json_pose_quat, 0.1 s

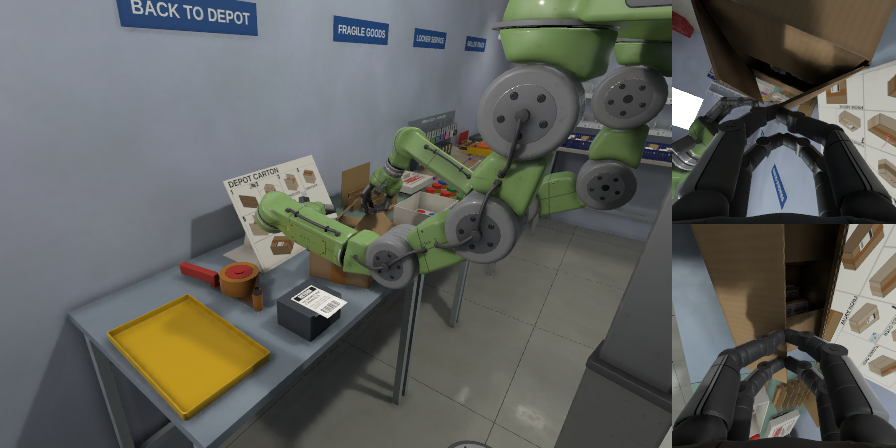R 609 -65 184, 46 3 -89, 79 45 42, 0, tips 18 -5 145, 18 6 147, -18 6 147, -18 -6 147. L 611 104 191, 31 -87 -39, 80 46 -38, 0, tips 17 -3 142, 18 -10 148, -18 -5 145, -18 4 146. Base. Camera -143 715 614, 69 -59 -41, -64 -77 3
{"right": {"position": [0.609, -0.065, 0.184], "rotation": [0.196, 0.508, 0.828, 0.136], "gripper": 0.000, "thumb": [0.018, -0.005, 0.145], "index": [0.018, 0.006, 0.147], "middle": [-0.018, 0.006, 0.147], "ring": [-0.018, -0.006, 0.147]}, "left": {"position": [0.611, 0.104, 0.191], "rotation": [0.376, 0.326, 0.768, -0.404], "gripper": 0.000, "thumb": [0.017, -0.003, 0.142], "index": [0.018, -0.010, 0.148], "middle": [-0.018, -0.005, 0.145], "ring": [-0.018, 0.004, 0.146]}, "base": [0.000, 0.000, 0.000]}

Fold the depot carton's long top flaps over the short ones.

{"right": {"position": [0.621, -0.057, 0.169], "rotation": [0.197, 0.508, 0.827, 0.135], "thumb": [0.019, -0.002, 0.144], "index": [0.018, -0.003, 0.143], "middle": [-0.018, -0.003, 0.142], "ring": [-0.018, 0.003, 0.143]}, "left": {"position": [0.602, 0.098, 0.179], "rotation": [0.375, 0.326, 0.768, -0.404], "thumb": [0.019, -0.025, 0.127], "index": [0.018, 0.037, 0.113], "middle": [-0.018, 0.036, 0.114], "ring": [-0.018, -0.037, 0.114]}}
